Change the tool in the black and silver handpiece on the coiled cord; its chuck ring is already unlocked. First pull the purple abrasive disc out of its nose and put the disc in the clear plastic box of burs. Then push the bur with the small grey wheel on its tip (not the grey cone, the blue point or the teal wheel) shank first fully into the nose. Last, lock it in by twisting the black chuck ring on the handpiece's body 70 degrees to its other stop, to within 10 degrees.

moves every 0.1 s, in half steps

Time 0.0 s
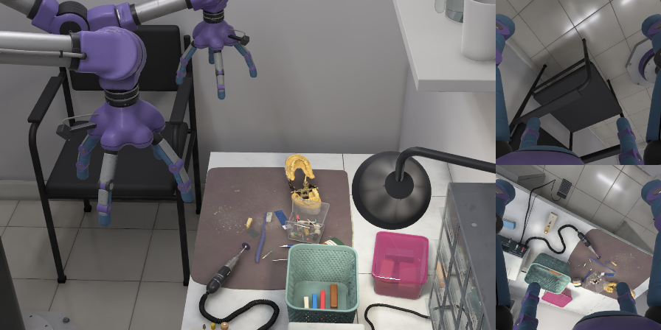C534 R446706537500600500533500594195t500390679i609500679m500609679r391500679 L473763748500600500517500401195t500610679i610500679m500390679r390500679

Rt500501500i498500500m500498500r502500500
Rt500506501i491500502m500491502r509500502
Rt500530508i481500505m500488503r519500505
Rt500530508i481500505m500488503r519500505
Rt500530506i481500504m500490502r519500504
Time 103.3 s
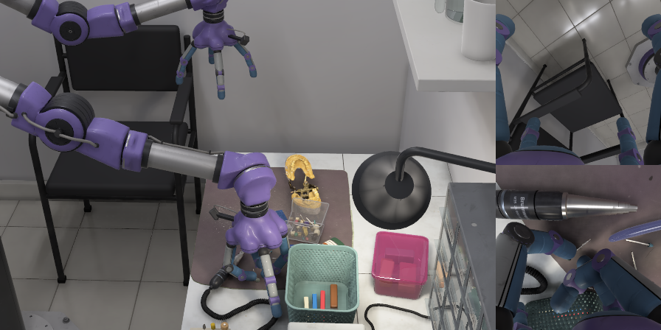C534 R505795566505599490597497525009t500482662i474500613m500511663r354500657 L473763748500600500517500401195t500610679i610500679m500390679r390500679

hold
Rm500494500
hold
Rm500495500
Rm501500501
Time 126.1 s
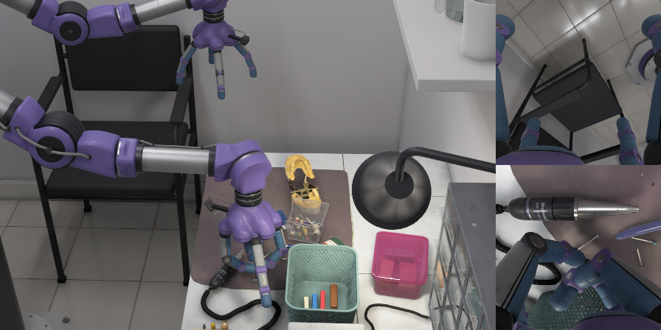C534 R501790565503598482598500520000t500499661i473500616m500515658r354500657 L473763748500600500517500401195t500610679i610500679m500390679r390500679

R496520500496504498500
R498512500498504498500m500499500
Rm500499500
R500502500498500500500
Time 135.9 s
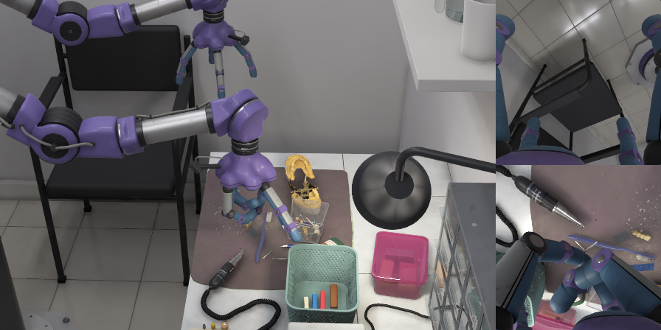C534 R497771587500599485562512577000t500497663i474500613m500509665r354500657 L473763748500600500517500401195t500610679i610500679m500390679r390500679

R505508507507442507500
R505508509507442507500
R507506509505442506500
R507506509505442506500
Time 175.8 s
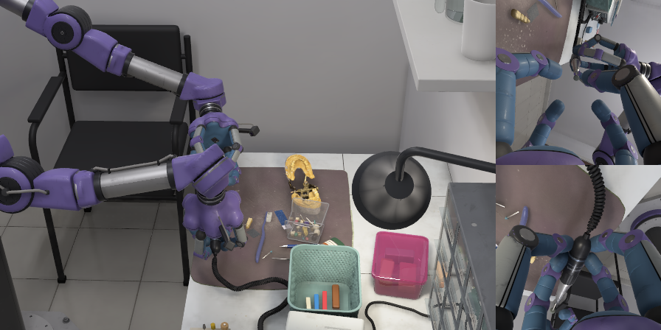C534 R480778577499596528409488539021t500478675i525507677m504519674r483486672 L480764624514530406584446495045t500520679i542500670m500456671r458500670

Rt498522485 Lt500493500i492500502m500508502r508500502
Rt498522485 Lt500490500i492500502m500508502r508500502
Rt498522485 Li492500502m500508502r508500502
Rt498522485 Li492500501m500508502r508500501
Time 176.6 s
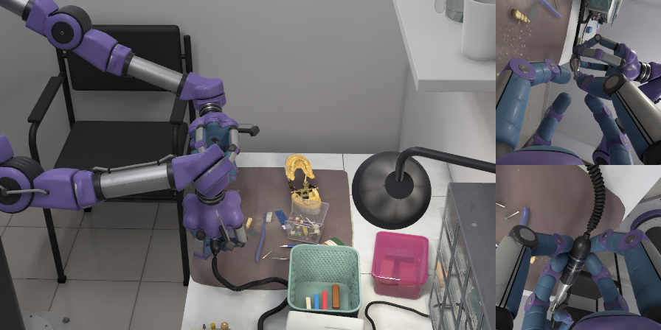C534 R480778577499596528409488539021t500478675i525507677m504519674r483486672 L480764624514530406584446495019t500510679i526500675m500472676r474500674

Rt498522485 Li492500500m500508500r508500500
Rt498522485 Li492500500m500508500r508500500
Rt498522485 Li492500500m500508500r508500500
Rt498522485 Li492500500m500508500r508500500
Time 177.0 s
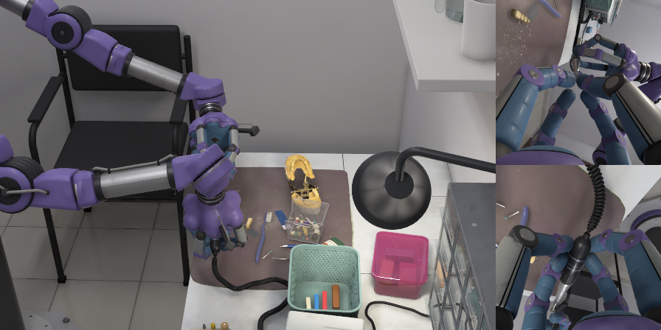C534 R480778577499596528409488539021t500478675i525507677m504519674r483486672 L480764624514530406584446495009t500510679i517500676m500481677r484500675

Rt498522485 Li492500499m500508499r508500499
Rt498522485 Li492500499m500508499r508500499
R503496506t498522485 Li492500499m500508499r508500499
R505496509t498522485 Li492500499m500507499r508500499
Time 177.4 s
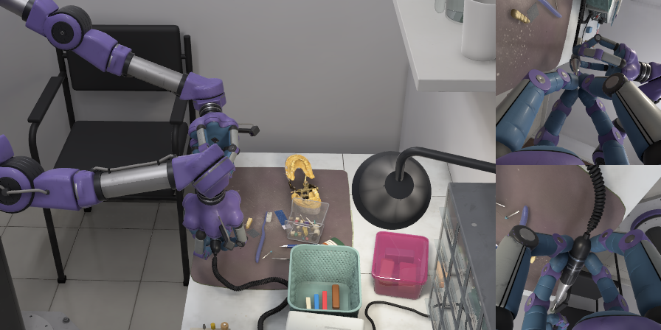C534 R480778578499596528409488539021t500478675i525507677m504519674r483486672 L480764624514530406584446495004t500511680i512500677m500488678r488501677

R508492515t498522485 Li495500500m500504500r505500500
R508490519t498522485 Lt500498499i498499501m500502501r503499501
R509490523t498522485 Lr501499501
R507490523t498522485 Li498499500
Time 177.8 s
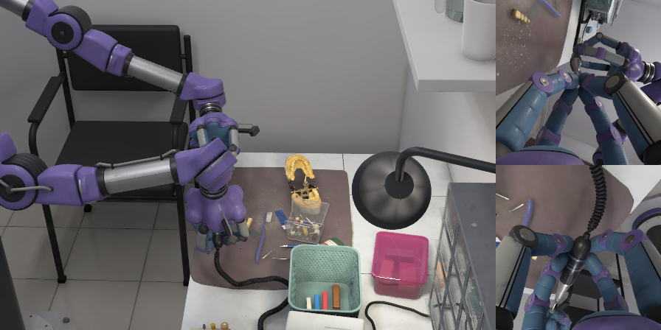C534 R481777582499596528409488539021t500478675i525507677m504519674r483486672 L480764624514530406584446495005t500513680i512500679m500488680r488500679

R506492521t498522485m499469477
R506494515t498522485
R505494509t498522485
Rt498522485
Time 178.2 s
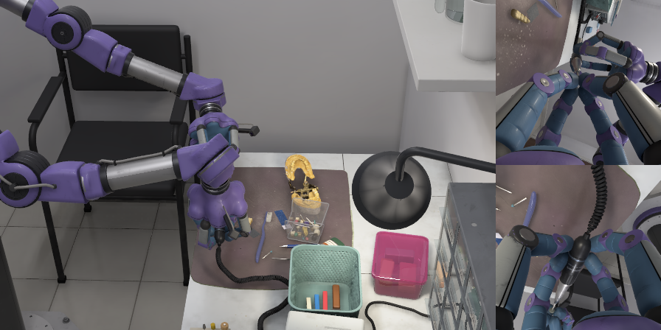C534 R482776584499596528409488539021t500478675i525507677m504519674r483486672 L480764624514530406584446495005t500513680i512500680m500488680r488500679

R502496504500496498500t498522485
Rt498522485
Rt498522485
R501496506t498522485
R499494508t498522485
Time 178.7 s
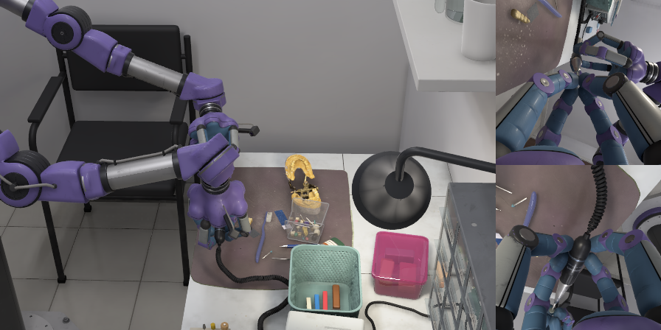C534 R482776584499596527409488539021t500478675i525507677m504519674r483486672 L480764624514530406584446495005t500513680i512500680m500488680r488500679

R497492510t498522485
R499492510t498522485
R499494512t498522485
R500494514t498522485
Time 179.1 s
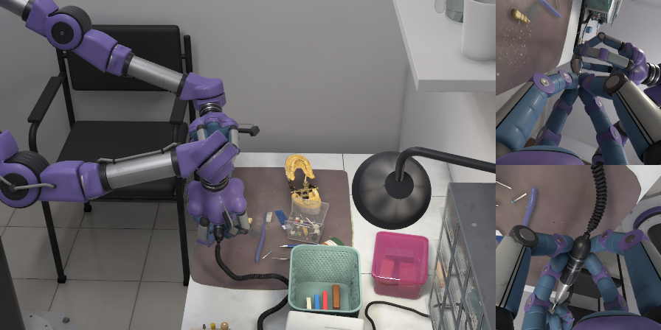C534 R481775585499596527409488539021t500478675i525507677m504519674r483486672 L480764624514530406584446495005t500513680i512500680m500488680r488500679

R500494514t498522485
R502494514t497522485
R502492516t497522486
R502492518t497522486 Lt500497498
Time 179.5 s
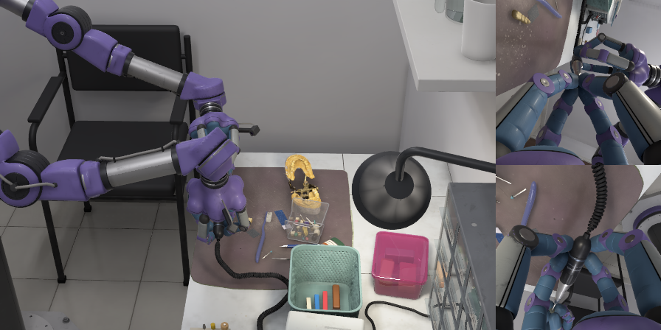C534 R481775587499596527409488539021t500478675i525507677m505519674r483486672 L481764624514530406584446495004t500512680i512500680m500488680r488500679

R502492518t497522486 Lt500495497i496500499m501504498r503500499
R502492520t497522486 Lt500493496i495500498m501506497r505500499
R502490520t497522486m498469478 Lt500492495i494500497m501508496r506500498
R502490520t497522486 Lt500491495i493501496m501509495r507499498
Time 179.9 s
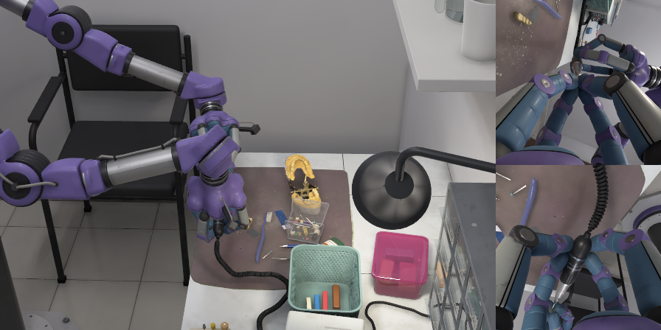C534 R481775588499596526409488539021t500478675i526507677m505519674r484486672 L481763625514530406584446496003t500511679i511500680m500488680r489500680

Ri460493473m495469477r528514480 Lt500490495i491501495m501511494r507499497
R502492518 Lt500489495i490501494m502512493r508499496
hold
Lt500499500i498500499m500501499r500500499
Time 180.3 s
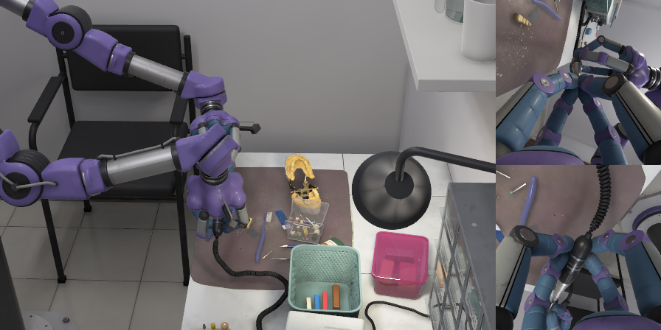C534 R481775588499597526408489539021t500479675i525509677m504519674r485485671 L481763625515530406584446496001t500510679i512500679m500489679r490499680

Lt500499499i496500499m500502499r499501499
R504492520 Lt500498498i494500498r497502499
R505490522 Lt500496497i491500496r499502498
R505488524 Lt500494496i489499495m500502499r501501498
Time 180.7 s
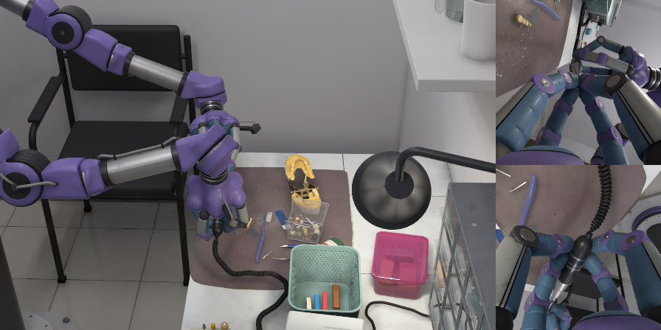C534 R481775589499597526408489538020t500479675i526509677m504519674r485485671 L482763625515530406584446496004t500512679i512500680m499489679r488501679

R505488528 Lt500492495i487499494r504500499
R505488530
R505488530 Lt500498500i498501498r503499501
R505486530 Lt500498501i497503497r505499500
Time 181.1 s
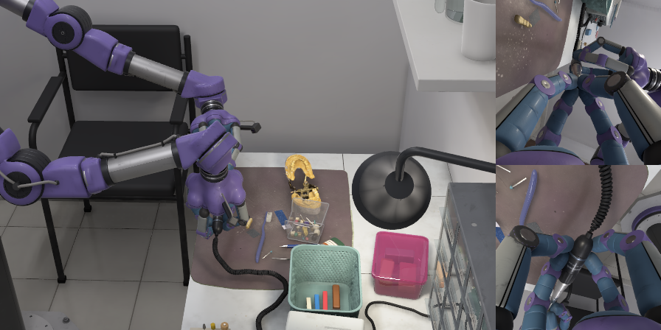C534 R480774590499597526408489538020t500479675i526509677m505519674r486484671 L482763626515530406584445496004t500511678i512498681m499487680r487501680

R506486532 Lt500497501i498505497m502505498r508498498
Lt500491498i495503497r506499498
Ri466486476m502469477r527519481 Lt500495498i497500499m500503499r503500498
Lt500497498i497500499r502500498
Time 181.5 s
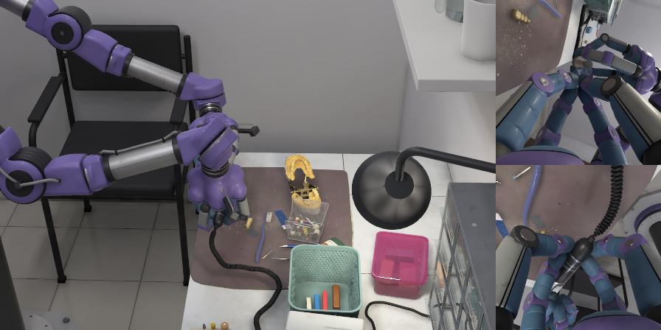C534 R481773594499596527408489538020t500479675i522513676m499519674r485482671 L480764623514530406584446495004t500511681i512500679m501488680r489499681

Ri467484477m504469477r527520481 Lt500499498i498500499r502501498
Lr502501498
R503496506i467483476r527521480 Lt500498498
R504498504
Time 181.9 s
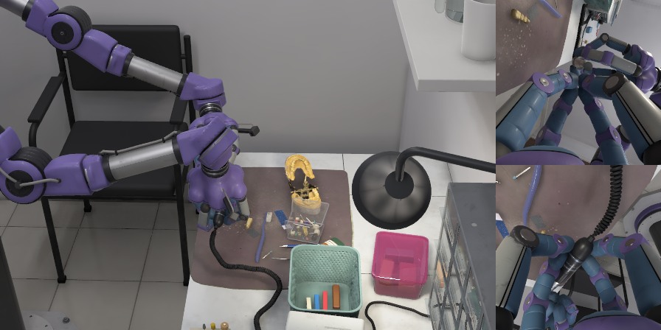C534 R481773593499596527408489538020t500479675i522513676m500519674r485482671 L480764624514530406584446495005t500512680i512500679m500488680r488500680

R506500499i466482476m505469477r527522480
R507502495
R507504489
R506506483t499522486i467481476m505469477r527523480
